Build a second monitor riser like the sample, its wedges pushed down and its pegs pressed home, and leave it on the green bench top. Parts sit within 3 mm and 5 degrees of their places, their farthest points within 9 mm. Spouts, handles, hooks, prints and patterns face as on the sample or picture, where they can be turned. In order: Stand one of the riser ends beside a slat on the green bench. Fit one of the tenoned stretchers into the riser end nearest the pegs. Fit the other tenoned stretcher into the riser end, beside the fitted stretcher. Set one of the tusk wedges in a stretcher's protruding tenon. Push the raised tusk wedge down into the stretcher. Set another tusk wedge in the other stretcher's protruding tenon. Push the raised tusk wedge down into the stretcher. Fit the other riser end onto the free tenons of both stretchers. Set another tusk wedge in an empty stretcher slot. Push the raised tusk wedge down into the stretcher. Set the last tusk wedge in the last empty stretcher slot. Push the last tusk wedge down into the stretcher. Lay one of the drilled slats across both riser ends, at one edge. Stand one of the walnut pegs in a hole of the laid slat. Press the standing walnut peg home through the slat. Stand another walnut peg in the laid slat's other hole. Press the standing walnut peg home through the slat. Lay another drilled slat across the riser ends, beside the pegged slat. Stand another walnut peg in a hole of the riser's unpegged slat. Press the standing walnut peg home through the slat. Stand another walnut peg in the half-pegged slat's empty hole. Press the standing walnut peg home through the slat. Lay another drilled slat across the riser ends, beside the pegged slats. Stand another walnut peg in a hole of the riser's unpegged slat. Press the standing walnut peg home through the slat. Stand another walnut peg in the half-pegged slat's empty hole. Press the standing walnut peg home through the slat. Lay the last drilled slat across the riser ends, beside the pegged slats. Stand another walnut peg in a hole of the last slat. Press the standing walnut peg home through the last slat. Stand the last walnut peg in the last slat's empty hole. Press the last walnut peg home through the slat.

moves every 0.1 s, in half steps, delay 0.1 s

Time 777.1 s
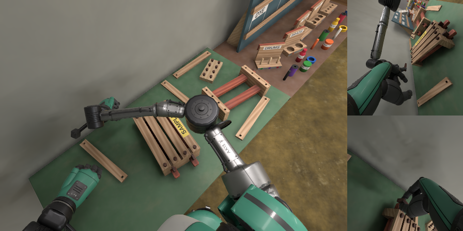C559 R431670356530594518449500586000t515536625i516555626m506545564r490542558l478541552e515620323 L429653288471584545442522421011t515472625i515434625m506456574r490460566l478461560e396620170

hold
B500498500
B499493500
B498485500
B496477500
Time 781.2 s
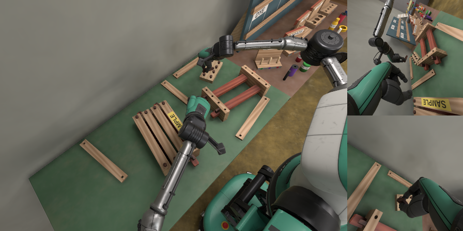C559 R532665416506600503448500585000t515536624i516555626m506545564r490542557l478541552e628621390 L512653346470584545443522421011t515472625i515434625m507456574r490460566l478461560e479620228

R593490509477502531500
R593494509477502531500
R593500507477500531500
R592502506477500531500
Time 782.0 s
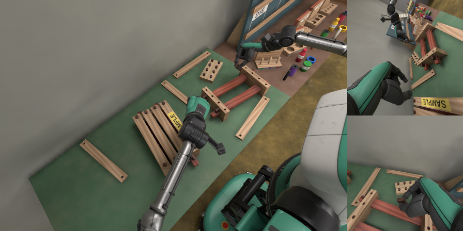C559 R570663417460587472448503585000t515536624i516555626m506545564r490542557l478541552e678630372 L512653346470584545443522421011t515472625i515434625m506456574r490460566l478461560e479620228

R591508508477502531500
R589512507477502531500e547516440
R589520507477500531500e537528446
R588528504479500532500
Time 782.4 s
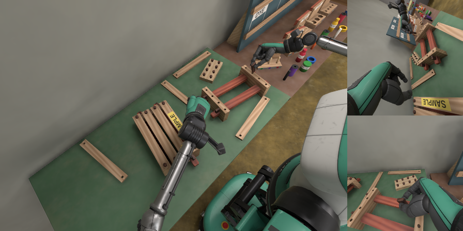C559 R586664418442572461448505585000t516536624i516555626m506545564r490542557l478541552e691632358 L512653346470584545443522421011t515472625i515434625m506456574r490460566l478461560e479620228

R586536503480500530500
R575546503481500529500
R561552501483500523500
R530554496490500513500
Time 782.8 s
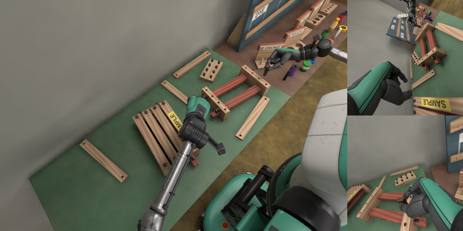C559 R607672419426547451447505585000t515536624i516555626m506545564r490542557l478541552e695638349 L512653346470584545443522421011t515472625i515434625m506456574r490460566l478461560e479620228

R505548494496500505500
R494528495
R496510498
hold
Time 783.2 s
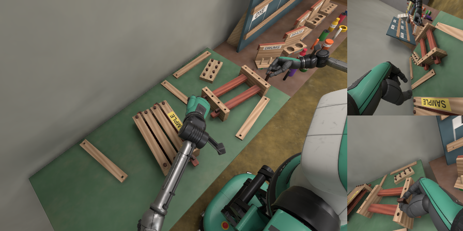C559 R610681418423540449447506585000t515536624i516555626m506545564r490542557l478541552e695641349 L512653346470584545443522421011t515472625i515434625m507456574r490460566l478461560e479620228

hold
R499504497502500501500
R495508496503502503500
R497508497503502503500
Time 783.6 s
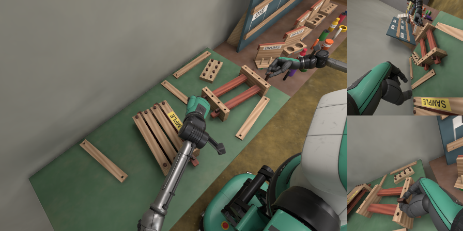C559 R610681418423540450447506585000t515536624i516555626m506545564r490542557l478541552e695641349 L512653346470584545443522421011t515472625i515434625m506457574r490460566l478461560e479620228

R499508497
R501508498
R500508500
hold
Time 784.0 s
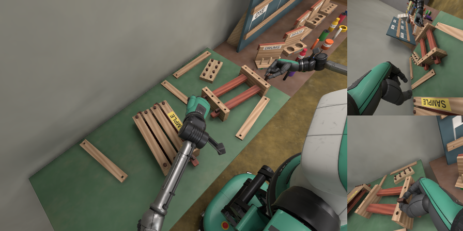C559 R609683418422539451448503585000t516536624i516555626m506545564r490542557l478541552e695642349 L512653346470584545443522421011t515472625i515434625m506457574r490460566l478461560e479620228

hold
hold
Rt500514496i502486495
Rt500520493i503480492
Ri503479492m500500499l500500499
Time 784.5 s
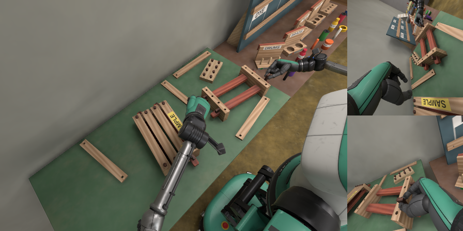C559 R609684418422539451448503585000t517536624i517555626m506545564r490542557l478541552e695642349 L512653346470584545443522421011t515472625i515434625m506456574r490460566l478461560e479620228

R500502500i503479491r500501499
R498502499t501519493
R500506500
R502510501t506520493m500500499r500500499
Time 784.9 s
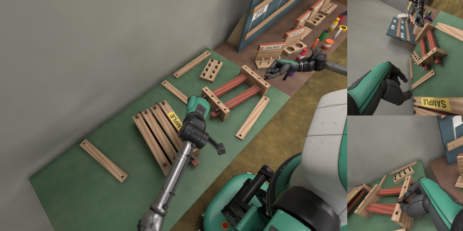C559 R609684418422539451448503585000t513536624i516554626m506545563r490543556l478541551e695642349 L512653346470584545443522421011t515472625i515434625m506456574r490460566l478461560e479620228

R502512501
hold
hold
Ri503481492
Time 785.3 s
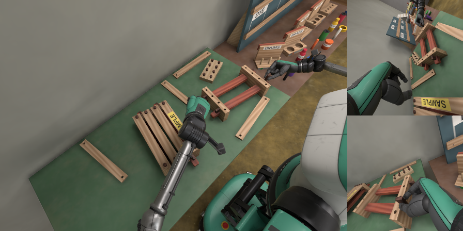C559 R609686418422539451448503585000t515535625i516554626m506545563r490543556l478541551e695642349 L512653346470584545443522421011t515472625i515434625m506457574r490460566l478461560e479620228

hold
R500500500500502500500
R498496499497508497500i498480491
R499492497495516491500
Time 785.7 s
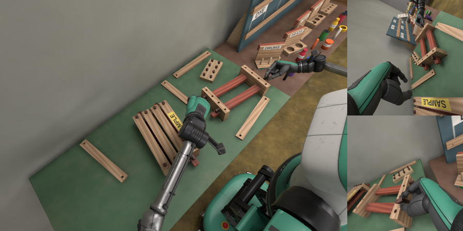C559 R609686418422540452449504586000t513538624i524553626m506545563r490543556l478541551e695642349 L512653346470584545443522421011t515472625i515434625m506457574r490460566l478461560e479620228

R499494497496512494500t509519493i498480491
hold
Rt511520493i502480492
hold
